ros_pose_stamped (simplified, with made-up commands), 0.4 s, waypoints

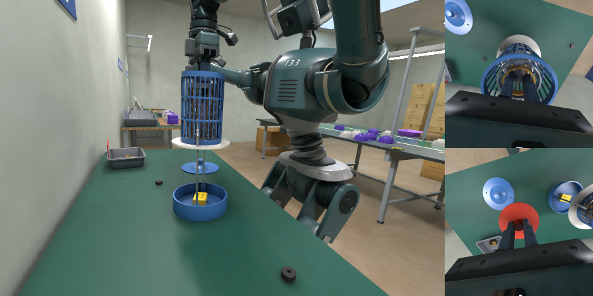R 352 -161 305, 0 0 -100, 0 100 0, 18. L 399 73 336, 0 1 -100, 1 100 1, 19. Base. Camera 552 623 320, -35 -91 -24, -94 35 4
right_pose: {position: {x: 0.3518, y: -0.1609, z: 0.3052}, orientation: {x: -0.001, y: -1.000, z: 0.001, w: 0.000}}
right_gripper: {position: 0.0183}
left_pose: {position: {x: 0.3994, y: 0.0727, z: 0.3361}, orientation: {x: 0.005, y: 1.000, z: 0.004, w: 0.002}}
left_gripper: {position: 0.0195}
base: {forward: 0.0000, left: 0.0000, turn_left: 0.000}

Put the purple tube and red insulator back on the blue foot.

right_pose: {position: {x: 0.3516, y: -0.1608, z: 0.3057}, orientation: {x: -0.001, y: -1.000, z: 0.001, w: 0.000}}
right_gripper: {position: 0.0004}
left_pose: {position: {x: 0.3995, y: 0.0731, z: 0.2477}, orientation: {x: 0.005, y: 1.000, z: 0.004, w: 0.001}}
left_gripper: {position: 0.0135}
base: {forward: -0.0001, left: -0.0001, turn_left: 0.000}
